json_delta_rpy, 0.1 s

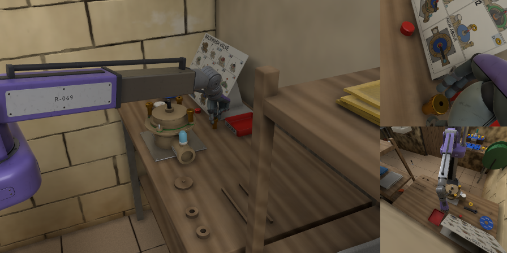R 836 135 44, -8 -5 -100, 84 53 -9, 37, tips 15 21 122, 23 73 123, 6 74 122, -8 31 78, -18 32 70. Base. Camera 89 -831 694, 48 73 -49, 83 -56 -4

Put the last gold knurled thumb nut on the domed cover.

{"arm": {"grip": 0.39, "thumb": {"thumb_x": 0.0, "thumb_y": 1.5, "thumb_z": 0.0}, "index": {"index_x": 0.0, "index_y": -1.0, "index_z": 0.0}, "middle": {"middle_x": 0.0, "middle_y": -1.0, "middle_z": 0.0}}}
